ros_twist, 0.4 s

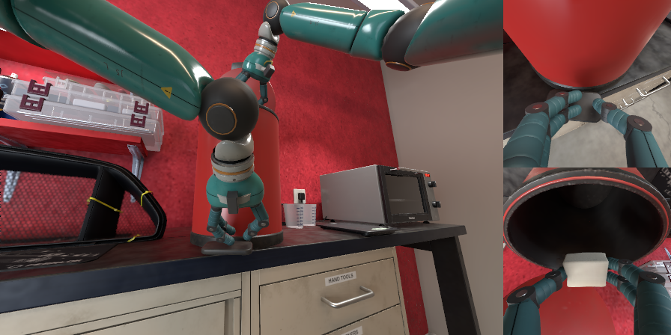R 626 -216 1307, 70 9 -71, -14 99 0, 50, tips 0 -34 146, 12 33 147, -12 33 147. L 506 -160 958, 64 -30 -70, -43 -90 0, 15, tips 0 17 146, 12 -16 147, -12 -15 146. Camera 171 -34 1013, 89 -41 21, -42 -91 0

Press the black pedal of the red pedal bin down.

right_twist: {linear: {x: -0.013, y: -0.010, z: 0.012}, angular: {x: 0.00, y: 0.00, z: 0.00}}
right_gripper: {position: 0.083}
right_thumb: {thumb_x: 0.000, thumb_y: -0.068, thumb_z: 0.009}
right_index: {index_x: 0.000, index_y: 0.066, index_z: 0.008}
right_middle: {middle_x: 0.000, middle_y: 0.066, middle_z: 0.008}
left_twist: {linear: {x: 0.000, y: 0.000, z: 0.000}, angular: {x: 0.00, y: 0.00, z: 0.00}}
left_gripper: {position: 0.023}
left_thumb: {thumb_x: 0.000, thumb_y: 0.000, thumb_z: 0.000}
left_index: {index_x: 0.000, index_y: 0.000, index_z: 0.000}
left_middle: {middle_x: 0.000, middle_y: 0.000, middle_z: 0.000}
